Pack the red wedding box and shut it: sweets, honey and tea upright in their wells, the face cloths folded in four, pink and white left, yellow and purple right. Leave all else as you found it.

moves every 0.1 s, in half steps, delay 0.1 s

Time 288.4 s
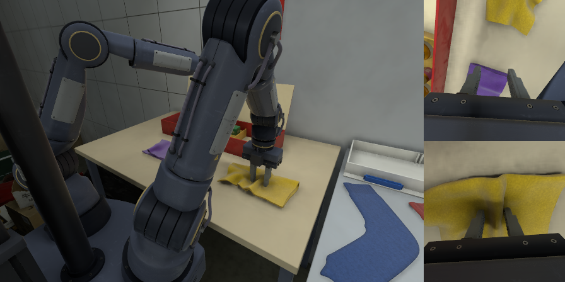C525 R538604392500600500581500441028e513495338 L497576420500600500466500406046e430499384

R497502499500500500497
hold
R497504499500500500492
hold
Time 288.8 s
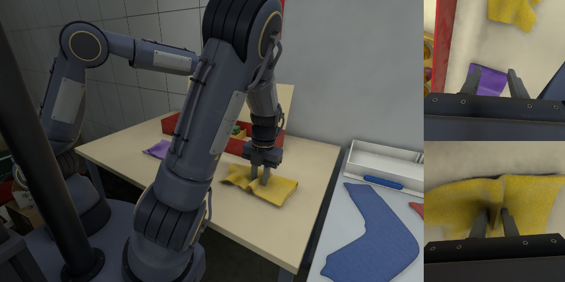C525 R538604392500600500581500441019e513495338 L497576420500600500466500406046e430499384

R497504499500500500492
hold
R499502498500500500494
hold
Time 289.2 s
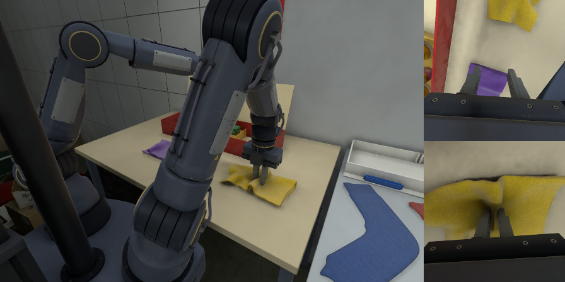C525 R538604392500600500581501441010e513495338 L497576420500600500466500406046e430499384

R497504499
hold
R497504499499500498496
hold
hold
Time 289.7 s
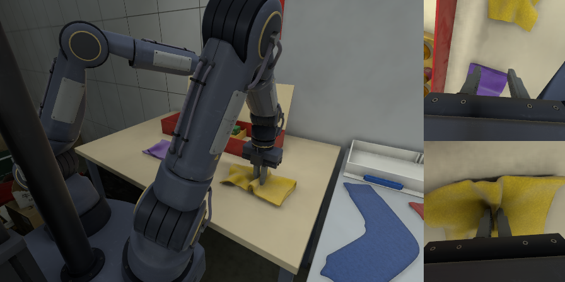C525 R538604392500600500581500441010e513495338 L497576420500600500466500406046e430499384

R499496498 L494498501
R499486498 L489496500500498500500
R499472498 L483494501500494500500
R500460500500498500497 L477494502500492500500
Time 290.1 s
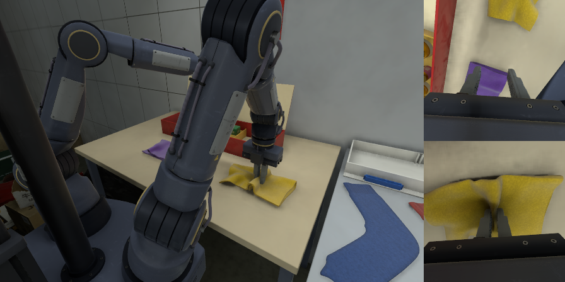C525 R538601392500600500581500441009e513494336 L496576420500600500468500405046e429498384

R502450499500498500497 L473494503500492500500
R502448499500500500497 L471492504500492500500
R503446501 L469492503502492499500
R503446501500500500497 L467492504502490499500
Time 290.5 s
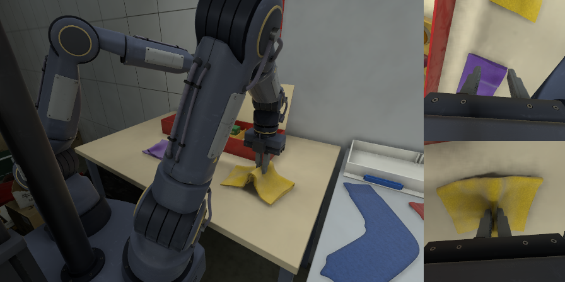C525 R539591392500600500581500441009e511493330 L490575421501600500474500403046e424496384

R507446501 L466490507500490500500
R511444506500498500497 L463488510499488503500
R517444508500498500497 L459488512500486500500
R521444508500500500497 L456488514500484500500
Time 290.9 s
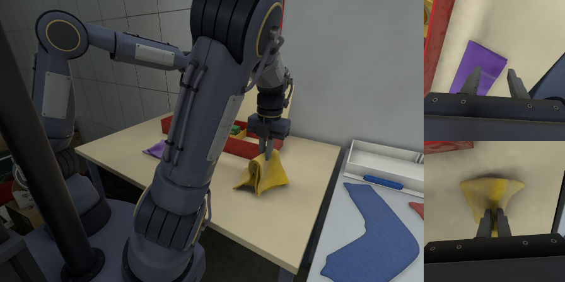C525 R542579393500600500582500442009e510493327 L482573423500600500483500401046e418493383

R523446507500500500497 L454486514500484500500e473490493
R524446509500498500497 L452486515500482500500
R525450511500500500497 L452486515500482500500
R529454515500500500497 L446486520500480500500
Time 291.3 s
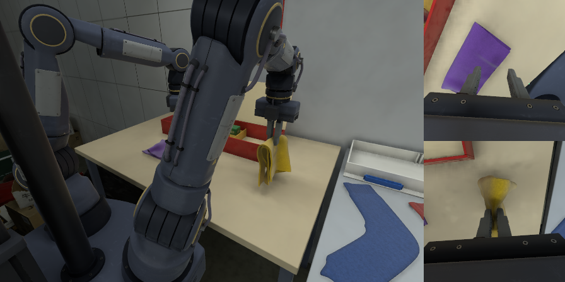C525 R548567395499600500582501442009e511493328 L472570427501600500496500400046e411491382

R533468525 L437490526502476499500
R538480535499498498497 L429490532501472497500
R541490543499498498497 L422490536501468497500
R542494545500500500497 L421492538501468497500
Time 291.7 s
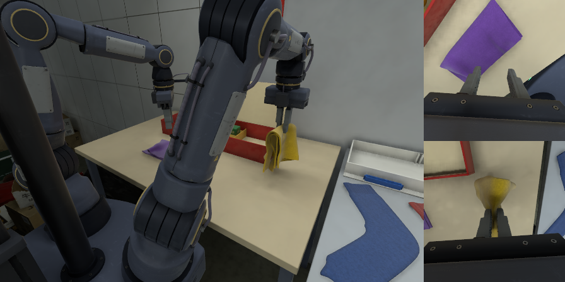C525 R555563402500600500582500443009e512494335 L460568432502600501514500401046e402489383

R543494546502500499500 L418492537501468497500
R543494546 L418492537501468497500
R541494547 L418490537503466497500e451500498
R544496548500498500500 L417490540503466497500
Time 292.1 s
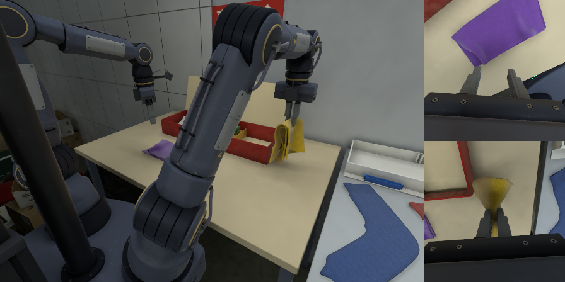C525 R566562414500600500582500443009e518500351 L440566442505600503541501409046e386489383

R543496546 L420492536501468497500
R543496546 L419492539501468497500
R541496543 L423492537502468499500
R538496540 L429492532502472499500
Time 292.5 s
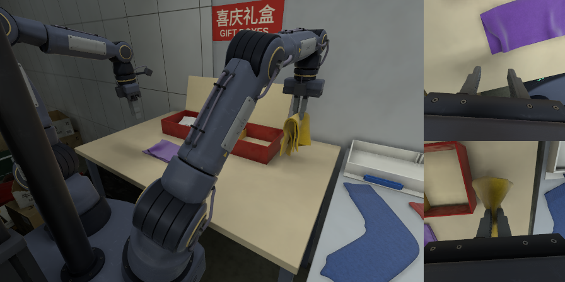C525 R574561423499600500582500443009e523507362 L425565449506600505559500420046e378490384

R529496531 L446494522502478499500
R517496519502498499500 L465496514502486499500
R507498506 L483498506500494500500
L494498501500498500500
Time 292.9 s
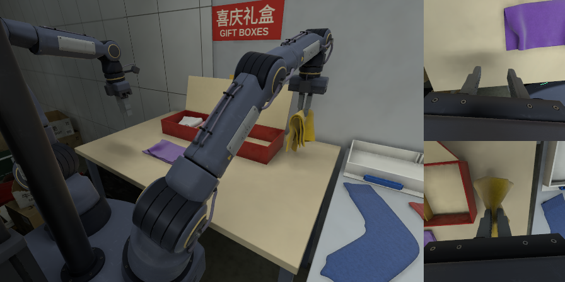C525 R580561429500600500583500444009e528517371 L415564454506600506570500429046e371491384

R499498498
hold
hold
hold
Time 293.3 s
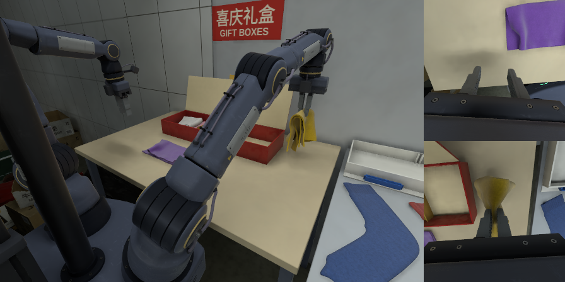C525 R580561429500600500583501444009e528517372 L414564454506600506571500429046e371491384

hold
hold
R498500496
hold
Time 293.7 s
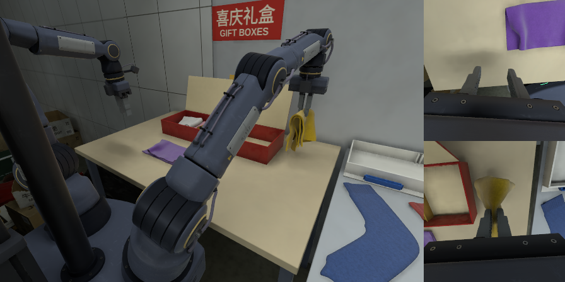C525 R580561429500600500583501444009e528517372 L414564454506600506571500429046e371491384

R499498498
hold
R499498498
hold
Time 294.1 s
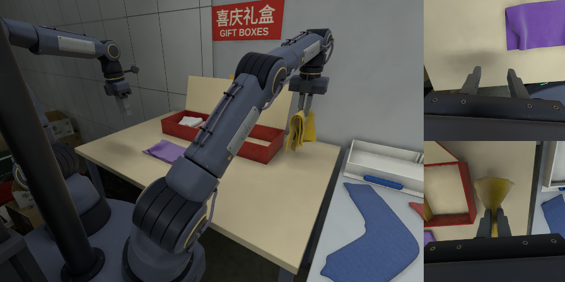C525 R580561429500600500583501444009e528517371 L414564454506600506571500429046e371491384

hold
hold
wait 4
R499496498
R506480493
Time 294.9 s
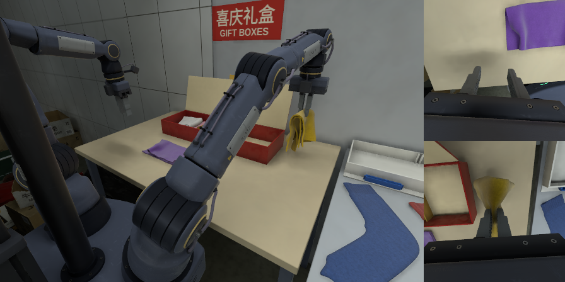C525 R580561429500600500583501444009e528517371 L414564454506600506571500429046e371491384

R516466486
R530466475
R542476466
R535486471
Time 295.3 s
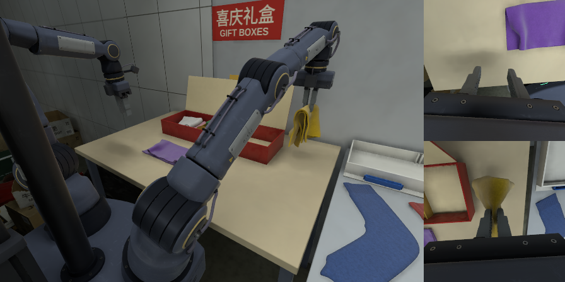C525 R585555425500600501583501444009e534525374 L414564454506600506571500429046e371491384

R513496485
hold
R497496497
hold
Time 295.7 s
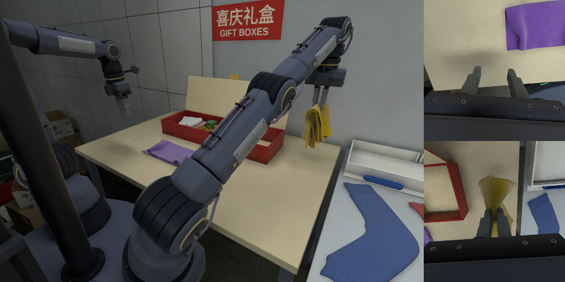C525 R588554423500600500583501444009e536528375 L414564454506600506571500429046e371491384

hold
hold
hold
hold
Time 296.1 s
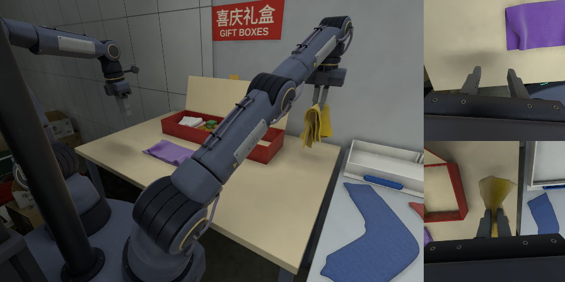C525 R588554423500600500583501444009e536529375 L415564454506600506571500429046e371491384

hold
hold
hold
hold
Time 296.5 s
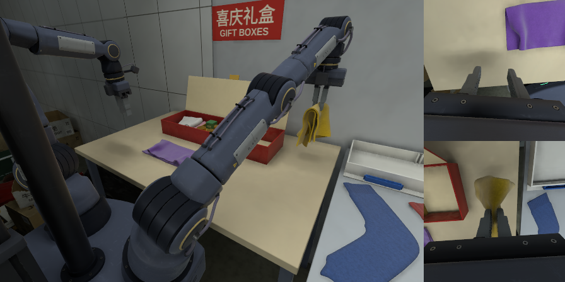C525 R588554423500600500583501444009e536529375 L415564454506600506571500429046e371491384

hold
hold
hold
hold
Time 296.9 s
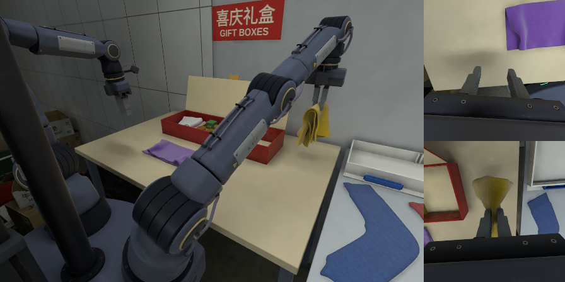C525 R588554423500600500583501444009e536529375 L415564454506600506571500429046e371491384

hold
hold
hold
hold
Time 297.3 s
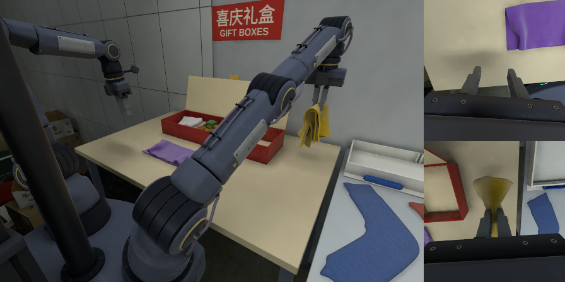C525 R588554423500600500583501444009e536529375 L415564454506600506571500429046e371491384

hold
hold
hold
hold
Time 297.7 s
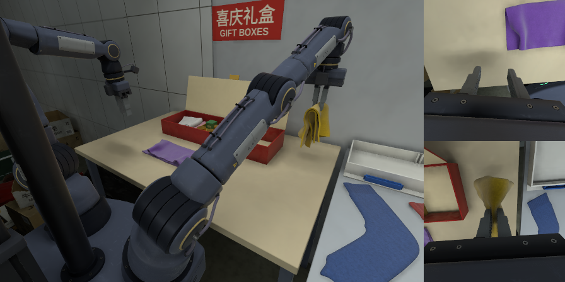C525 R588554423500600500583501444009e536529375 L415564454506600506571500429046e371491384

hold
hold
hold
hold
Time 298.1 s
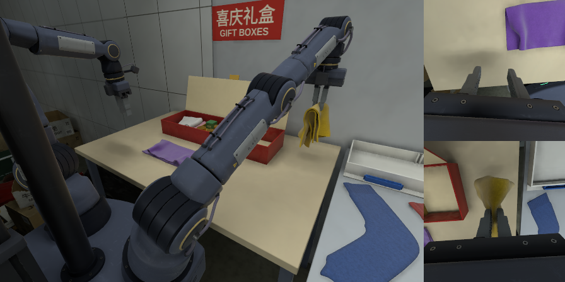C525 R588554423500600500583501444009e536529375 L415564454506600506571500429046e371491384

hold
hold
hold
R493500494501500497500
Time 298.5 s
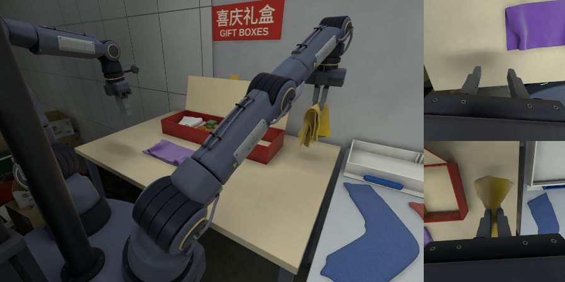C525 R588554423500600500583501444009e536529375 L415564454506600506571500429046e371491384

R483504486503500497500e452408452
R467506475506500495500e439396438
R463510471510500493500
R459512468510500493500
